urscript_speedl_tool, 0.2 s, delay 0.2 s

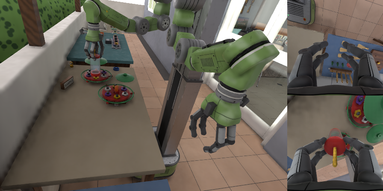R -241 343 890, 0 100 0, 33 0 94, 40, tips 18 -28 146, 18 28 146, -18 28 146, -18 -29 146. L 225 327 311, 0 100 0, 38 0 -92, 36, tips 18 26 147, 18 -26 147, -18 -26 147, -18 26 147. Base. Camera 611, 7 54 84, 99 -13 0

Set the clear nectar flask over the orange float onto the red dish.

speedl(in_tool([0.002, 0.000, 0.001, 0.00, 0.00, 0.00]), a=5) # right
rq_move(204) # right
set_thumb([0.000, 0.000, 0.000]) # right
set_index([0.000, 0.000, 0.000]) # right
set_middle([0.000, 0.000, 0.000]) # right
set_ring([0.000, 0.000, 0.000]) # right
speedl(in_tool([-0.002, -0.001, 0.000, 0.00, 0.00, 0.00]), a=5) # left
rq_move(182) # left
set_thumb([0.000, 0.000, 0.000]) # left
set_index([0.000, 0.000, 0.000]) # left
set_middle([0.000, 0.000, 0.000]) # left
set_ring([0.000, 0.000, 0.000]) # left
set_base([-0.225, 0.079, 0.00])
